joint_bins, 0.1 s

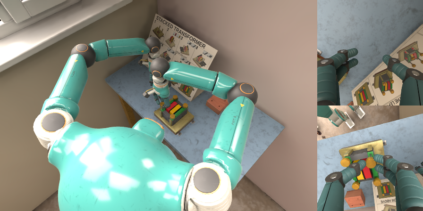R joints 91 29 -69 103 -92 93 -142, 366 29 142, -1 0 -100, 59 81 0, 15, tips 0 -17 146, 12 15 147, -12 16 147. L joints 90 42 -84 74 -86 78 60, 541 135 76, -1 0 -100, 98 18 -1, 49, tips 0 34 146, 12 -32 147, -12 -32 147. Torso joints 485. Base. Camera -96 -183 916, 48 24 -84, 37 -93 -6

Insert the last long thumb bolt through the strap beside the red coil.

127 128 127 128 127 127 128 1 128 128 128 128 128 128 128 128 128 128 128 128 128 128 128 128 99 128 128 128 128 128 128 128 128 128 128 128 128 128
